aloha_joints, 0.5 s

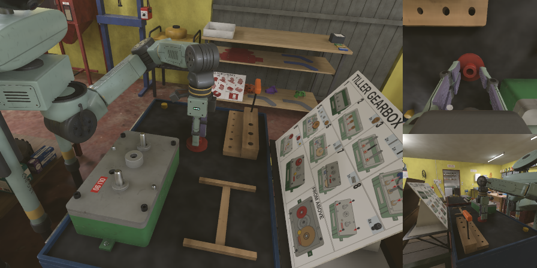R joints -56 109 66 114 62 102 129, 613 -43 39, 0 0 -100, -24 -97 0, 41. Torso joints 601. Base. Camera 558 -651 480, 9 81 -58, 100 -7 6
[-0.980, 1.909, 1.155, 1.993, 1.082, 1.786, 2.245, 0.34, 0.601, 0.000, 0.000, 0.000]

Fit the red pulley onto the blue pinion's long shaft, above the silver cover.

[-0.978, 1.906, 1.159, 1.998, 1.085, 1.782, 2.242, 0.01, 0.601, 0.000, 0.000, 0.000]
